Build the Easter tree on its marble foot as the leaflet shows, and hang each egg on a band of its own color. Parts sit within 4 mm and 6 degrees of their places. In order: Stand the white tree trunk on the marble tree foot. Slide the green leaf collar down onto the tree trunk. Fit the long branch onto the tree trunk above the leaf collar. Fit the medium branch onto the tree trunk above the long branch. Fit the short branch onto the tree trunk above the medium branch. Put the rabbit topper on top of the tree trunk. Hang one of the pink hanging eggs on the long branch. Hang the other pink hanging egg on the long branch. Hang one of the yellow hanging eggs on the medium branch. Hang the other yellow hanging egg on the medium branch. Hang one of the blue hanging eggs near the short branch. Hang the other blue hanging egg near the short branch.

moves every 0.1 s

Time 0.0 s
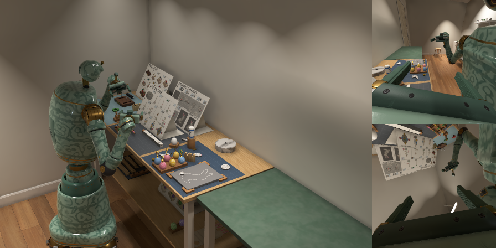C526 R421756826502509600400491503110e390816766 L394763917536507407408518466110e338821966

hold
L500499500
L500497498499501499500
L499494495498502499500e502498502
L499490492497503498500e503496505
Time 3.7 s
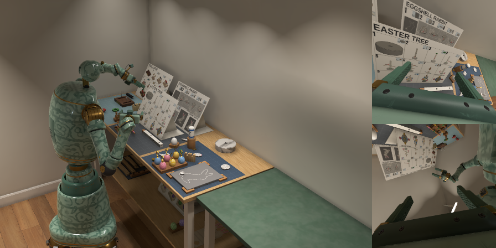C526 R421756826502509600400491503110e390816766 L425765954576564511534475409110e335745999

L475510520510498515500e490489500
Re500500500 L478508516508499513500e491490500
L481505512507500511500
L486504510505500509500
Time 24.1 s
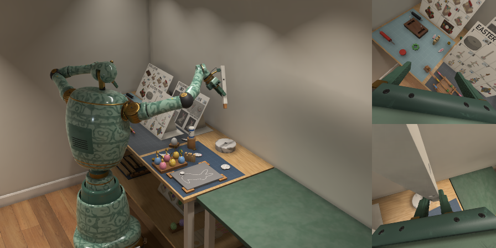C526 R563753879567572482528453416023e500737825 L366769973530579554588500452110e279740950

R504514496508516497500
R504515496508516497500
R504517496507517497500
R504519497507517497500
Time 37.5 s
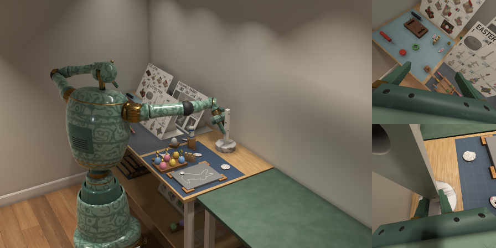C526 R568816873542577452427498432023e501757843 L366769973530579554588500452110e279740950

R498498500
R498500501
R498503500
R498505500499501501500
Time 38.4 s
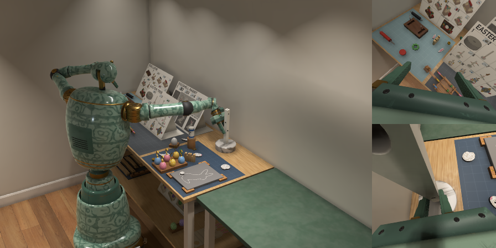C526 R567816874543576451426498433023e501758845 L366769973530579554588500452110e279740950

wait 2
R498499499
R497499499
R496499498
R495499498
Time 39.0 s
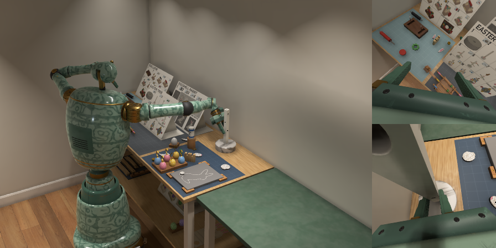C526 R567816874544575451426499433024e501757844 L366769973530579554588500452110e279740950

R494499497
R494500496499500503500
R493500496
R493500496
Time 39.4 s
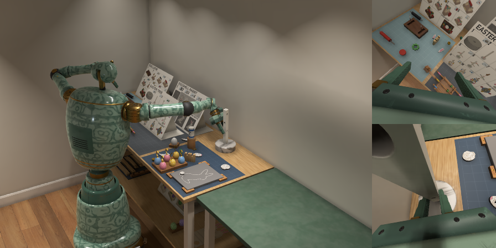C526 R566816873544576452427499432024e502757842 L366769973530579554588500452110e279740950

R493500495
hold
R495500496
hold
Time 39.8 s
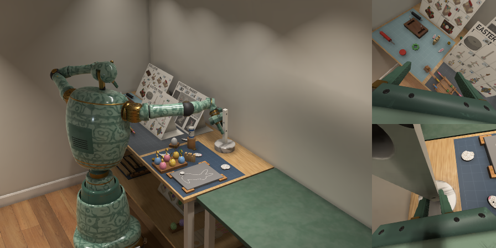C526 R565816873544576452427499432024e502757840 L366769973530579554588500452110e279740950

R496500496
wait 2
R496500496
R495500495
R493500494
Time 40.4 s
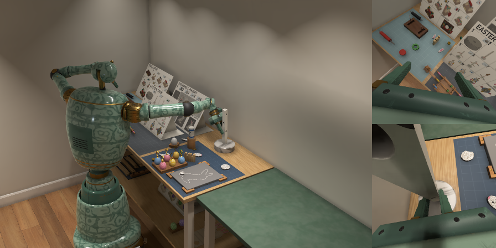C526 R565816873544576452427499432024e502757840 L366769973530579554588500452110e279740950

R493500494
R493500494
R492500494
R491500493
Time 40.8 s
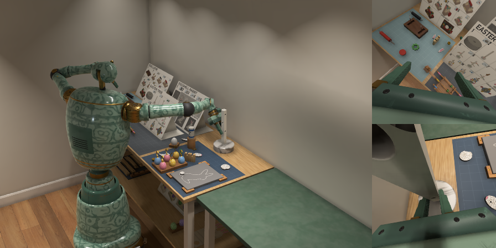C526 R563816872544576452427499432024e502756838 L366769973530579554588500452110e279740950

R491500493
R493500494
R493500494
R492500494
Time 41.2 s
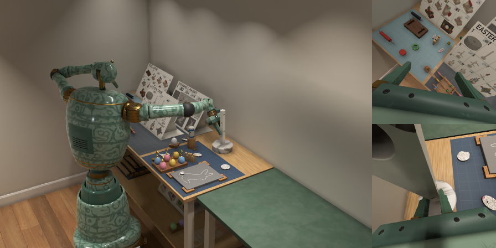C526 R561816871544576452427499432024e503756835 L366769973530579554588500452110e279740950

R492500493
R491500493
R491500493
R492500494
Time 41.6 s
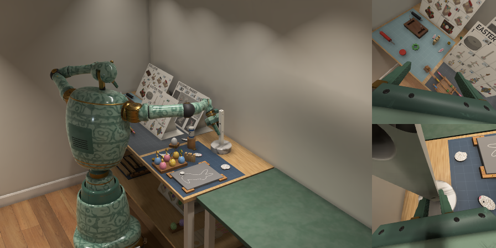C526 R558816869543576452427499432024e503755833 L366769973530579554588500452110e279740950

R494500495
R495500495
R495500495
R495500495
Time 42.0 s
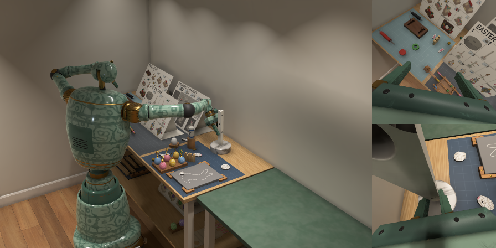C526 R558816868544576452427499432024e503755831 L366769973530579554588500452110e279740950

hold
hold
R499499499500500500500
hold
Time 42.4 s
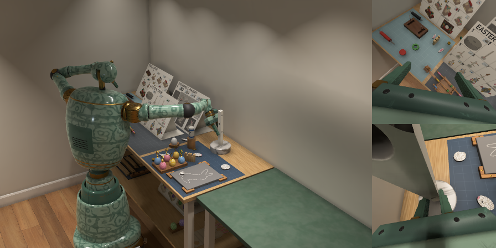C526 R557816868544576452427500432024e503755831 L366769973530579554588500452110e279740951

hold
hold
R499499499500500500500
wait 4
R499499499500500500522
hold
hold
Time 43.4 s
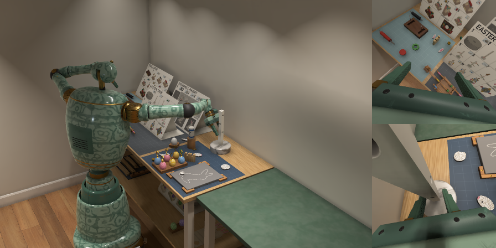C526 R557816868544576452427500432046e503755831 L366769973530579554588500452110e279740950

R500499500
R499497500499501501500
R495493501498501502500
R492487505
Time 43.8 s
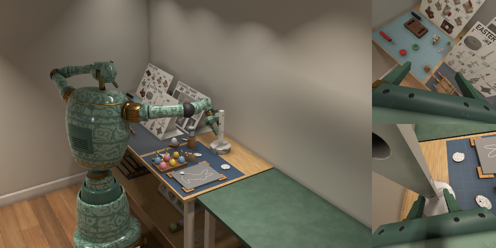C526 R557815868543576451426498432046e503755832 L366769973530579554588500452110e279740950

R491480510
R490476513500498501500
R490477516500494502500
R490481516500489503500
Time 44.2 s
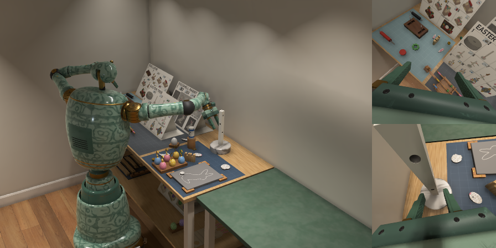C526 R552805874543577453429496429046e502751833 L366769973530579554588500452110e279740950

R489487514501485504500
R487490513501483504500
R484489513501483503500
R480488514501483502500
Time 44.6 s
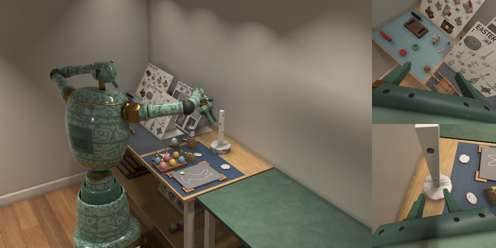C526 R546800881549580465449494414046e503749829 L366769973530579554588500452110e279740950

R475487515501483502500
R472486514500482501500
R471485515500482501500
R471486515500483501500
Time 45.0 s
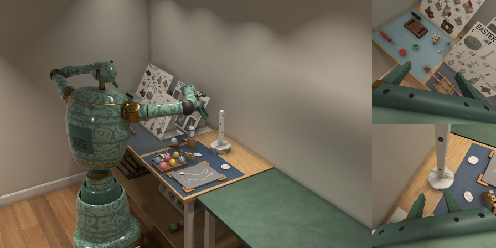C526 R534794887556581481475494403046e502748825 L366769973530579554588500452110e279740950

R472487515500483501500
R472487515501482501500
R471488515501482501500
R472488514501483501500
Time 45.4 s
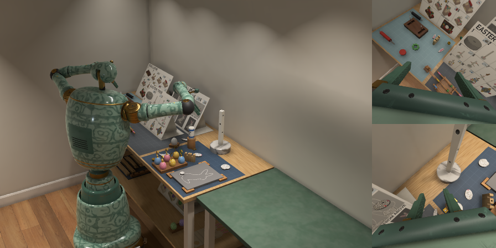C526 R523789893558581495499495400046e502747824 L366769973530579554588500452110e279740950

R472487514500483501500
R472487513501482501500
R472488512501482501500
R473488511501483500500
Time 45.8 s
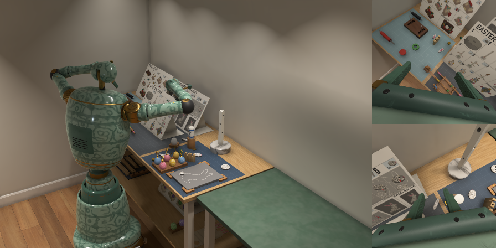C526 R509783900555582514529496404046e502745824 L366769973530579554588500452110e279740951

R473488512501482500500
R472489511501482501500
R472489511501482501500
R473488511501482500500
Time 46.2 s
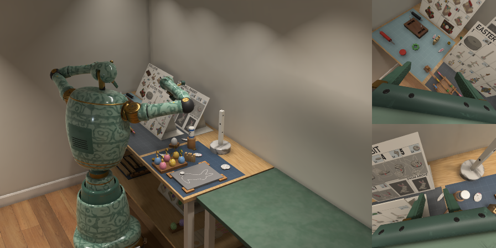C526 R497778905549582530554498416046e502744824 L366769973530579554588500452110e279740950

R473489510501483500500
R472489510502483500500
R473489510502482500500
R474489510501483500500
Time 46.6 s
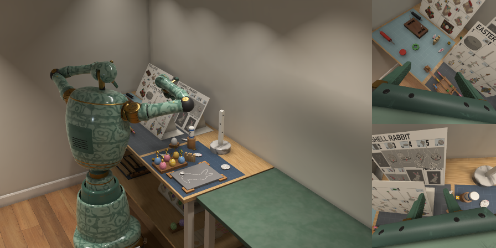C526 R485773909539581544575499434046e502743826 L366769973530579554588500452110e279740950

R476490509501484500500e498495505
R480492507501487500500e499495502
R486494505501491500500
R492497503501495500500
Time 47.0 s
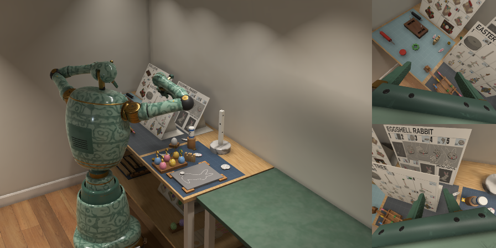C526 R476769912530580551586500449046e501741827 L366769973530579554588500452110e279740950

R497499501
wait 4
R500500499
hold
hold
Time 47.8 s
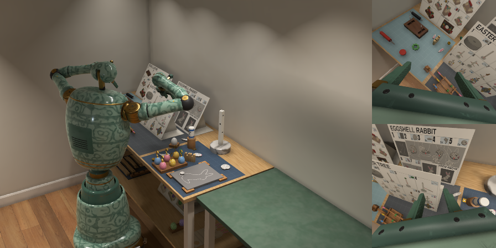C526 R475769913529580552587500451046e502742827 L366769973530579554588500452110e279740950

L500503504
L500509509501498500493
L499517517502497499500
L498524524503496498485
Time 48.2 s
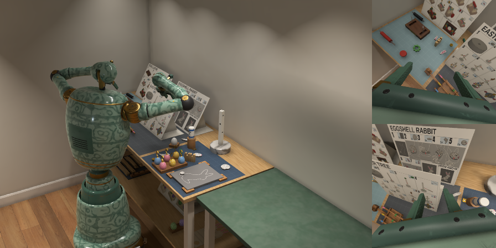C526 R475769913529580552587500451046e501742827 L366774977529578555589500454103e278743951

L497529530504495498500
L497533534504495498493
L497534536505495498500
L497534536505494498493
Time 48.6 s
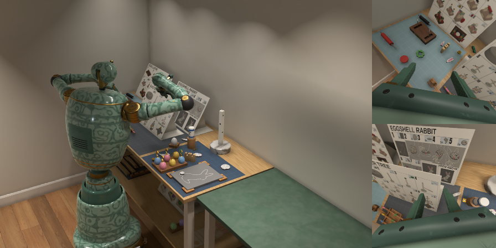C526 R475769913529580552587500451046e502742827 L364788992526574562592501461088e278752952

L497534535505494498500
L497535535505494498493
L497535536505494498500
L497535536505495497500
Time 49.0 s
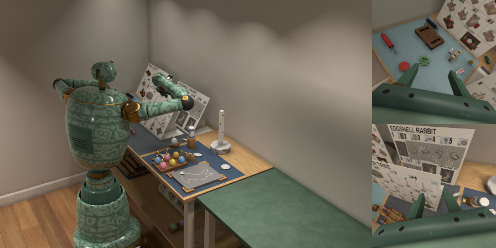C526 R475769913529580552587500451046e501742827 L362806999521569570595501470074e280759953

L496535535504495497500
L496534535504494498500e513513506
L497531532505495498500e515512506
L498526527504496498500
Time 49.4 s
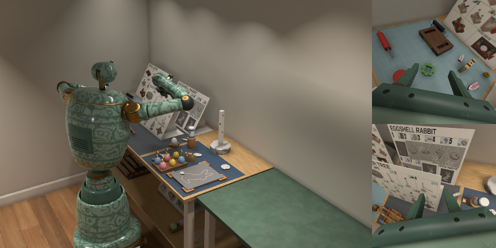C526 R475769913529580552587500451046e502742827 L360821999517564575597500477074e286765956

L498519519503497499500
L499511511502498499500
L500504505
hold
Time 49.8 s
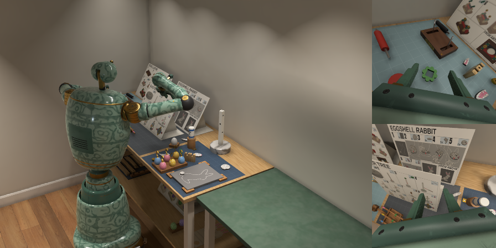C526 R475769913529580552587500451046e502742827 L360825999516562577598500479074e289768957

hold
L500500500
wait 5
L500498499
hold
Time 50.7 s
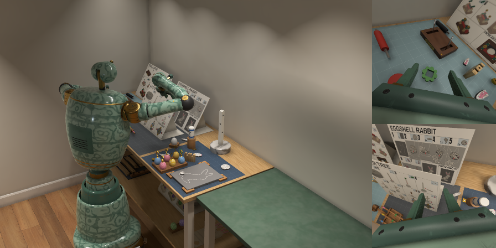C526 R475769913529580552587500451046e502742827 L360825999516562577598500479074e289768957

hold
hold
L499500500500501500500
L498499500500503500500
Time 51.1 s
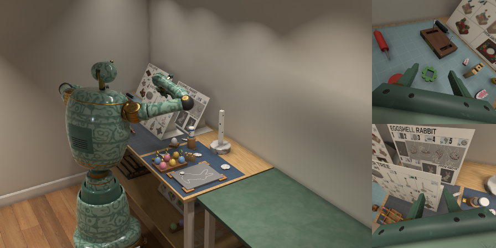C526 R475769913529580552587500451046e502742827 L360825999517562577598500478074e289768957

L497499499501506500500
L496499498501509500500
L495499497500510500500
L496499498500510500500
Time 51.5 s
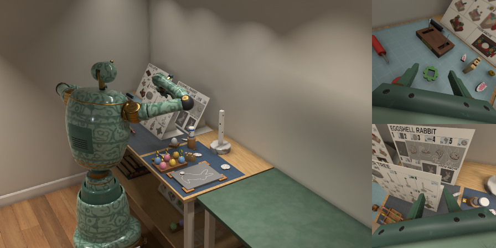C526 R475769913529580552587500451046e502742827 L358825999527562574594500466074e284767955

L497499499501508500500
L498499499501504500500
L499499499500502500500
hold
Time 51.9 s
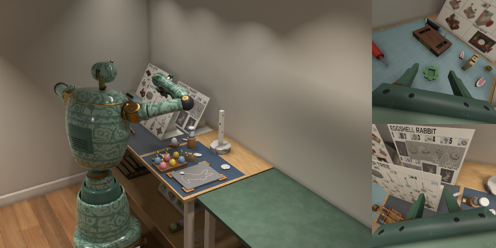C526 R475769913529580552587500451046e502742827 L357825999531561572592500460074e281767953

hold
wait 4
L501506502
L502513504
L503523507
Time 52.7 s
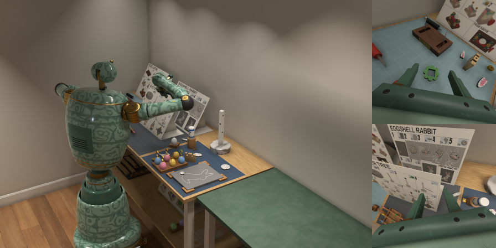C526 R475769913529580552587500451046e502742827 L358828999532561572592500460074e283768954

L504529510
L504529510
L504524508
L503515505
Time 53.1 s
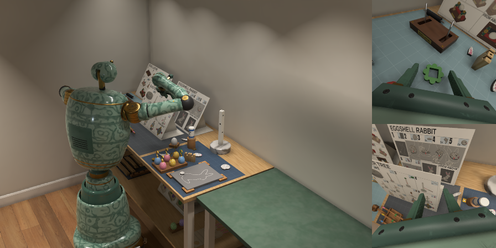C526 R475769913529580552587500451046e502742827 L360840999532561572591500460074e289774956

L501507503
L500503501
L500502500
hold
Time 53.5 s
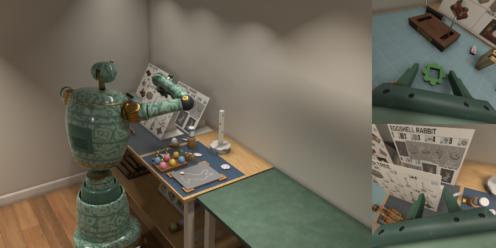C526 R475769913529580552587500451046e502742827 L360842999532561572591501460074e291775956

hold
L500499499500499500460
L500499500500499500460
L500500500500500500460
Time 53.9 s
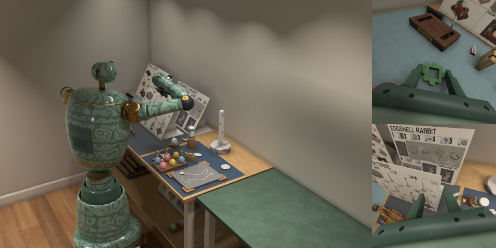C526 R475769913529580552587500451046e502742827 L360842999531561573592500460056e291776956

L500500500500500500490
L500499499500500500490
L500499499500500500490
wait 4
L499494500
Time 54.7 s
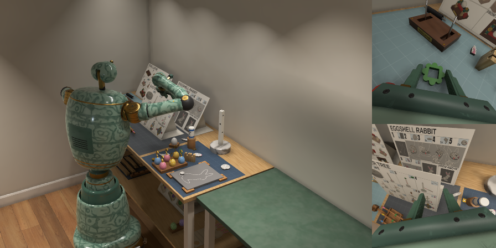C526 R475769913529580552587500451046e502742827 L360842999531561573592500460055e291776956

L500486499
L501474498
L502464498
L505456497500500499500
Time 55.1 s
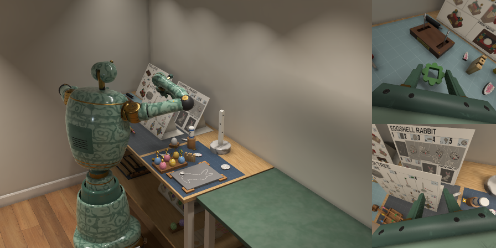C526 R475769913529580552587500451046e502742827 L361830999531561573592500461055e288770956

L508451496501499498500
L509449496501499498500e496478501
L510448495501499498500
L510449494501499498500
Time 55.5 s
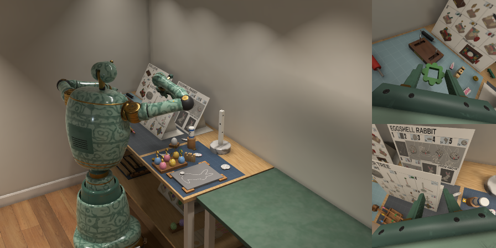C526 R475769913529580552587500451046e502742827 L365807999532559574593498462055e286761956

L511449494501499498500
L512450494501499498500
L513450494501499498500
L514450493502499497500
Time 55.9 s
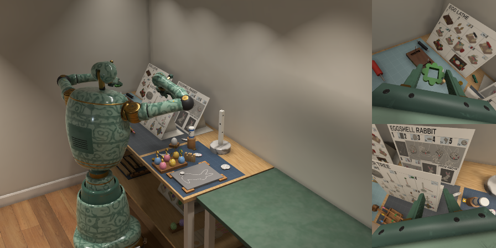C526 R475769913529580552587500451046e502742827 L371785999532557576593495464055e287754957

R500499499 L514452493502499497500
L514456493501499498500e511482503
L514462493501499498500e511480502
L511472495e510487502
